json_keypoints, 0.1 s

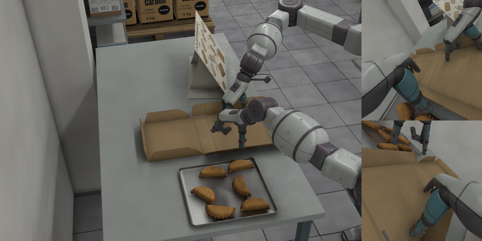R 711 -226 18, 1 1 -100, 90 44 1, 84, tips 21 -14 151, 21 126 154, 9 54 93. L 792 -15 90, 11 -12 -99, -69 71 -17, 75, tips 21 7 153, 22 -123 155, 8 -54 93. Base. Camera 1153 1310 1195, -11 -79 -60, -98 17 -5
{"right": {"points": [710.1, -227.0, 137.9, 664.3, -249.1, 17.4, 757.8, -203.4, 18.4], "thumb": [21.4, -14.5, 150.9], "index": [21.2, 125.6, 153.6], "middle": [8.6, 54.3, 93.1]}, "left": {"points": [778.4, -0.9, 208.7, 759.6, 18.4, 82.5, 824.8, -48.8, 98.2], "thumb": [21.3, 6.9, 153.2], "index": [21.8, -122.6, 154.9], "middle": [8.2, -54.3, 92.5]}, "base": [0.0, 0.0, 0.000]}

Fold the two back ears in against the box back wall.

{"right": {"points": [709.7, -228.3, 122.8, 669.6, -247.6, 2.8, 749.2, -208.5, 2.8], "thumb": [22.2, -6.4, 152.6], "index": [23.1, 111.3, 156.7], "middle": [8.7, 54.3, 93.3]}, "left": {"points": [780.1, -1.9, 184.9, 761.6, 17.3, 58.6, 826.7, -50.0, 74.5], "thumb": [21.5, 6.7, 153.5], "index": [21.7, -122.8, 155.4], "middle": [8.2, -54.3, 92.4]}}
